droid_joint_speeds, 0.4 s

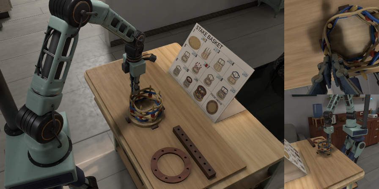R joints -36 28 -2 109 2 43 21, 407 268 962, 0 1 -100, 22 -98 -1, 4. Torso joints 397. Base. Camera 164 -657 1874, 21 68 -70, 96 -29 0

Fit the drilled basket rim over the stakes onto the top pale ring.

[0.00, 0.00, 0.00, 0.00, 0.00, 0.00, 0.00, 0.88, 0.000, 0.000, 0.000, 0.000]
